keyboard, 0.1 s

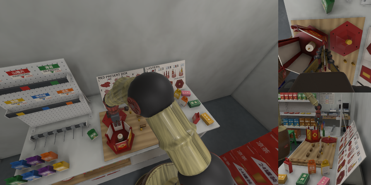R -154 800 407, 0 100 0, -30 0 95, 2. Camera 945, 0 75 66, 100 0 0

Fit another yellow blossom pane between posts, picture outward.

> f1 z16
